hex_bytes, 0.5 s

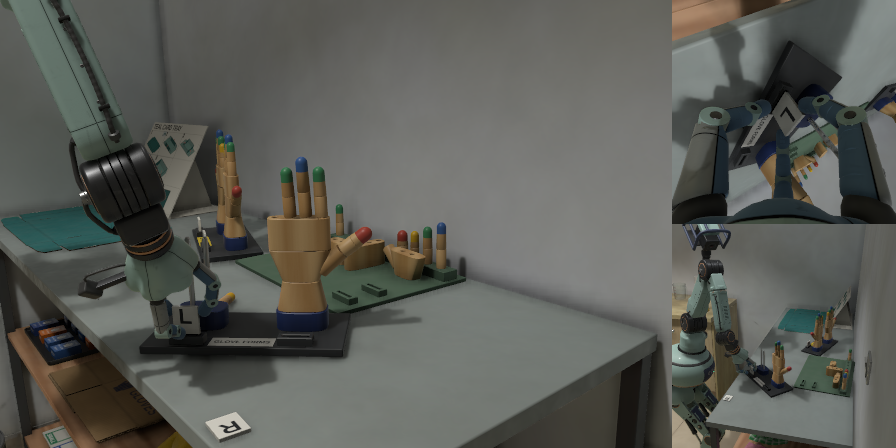R -227 311 807, 6 85 53, 9 -53 84, 39, tips 0 -25 145, 25 13 146, -25 13 146. Base. Camera 372, -1 22 97, 100 3 0

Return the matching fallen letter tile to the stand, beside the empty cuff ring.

8007DE84E800800800D59800800800800800800800800800800800800
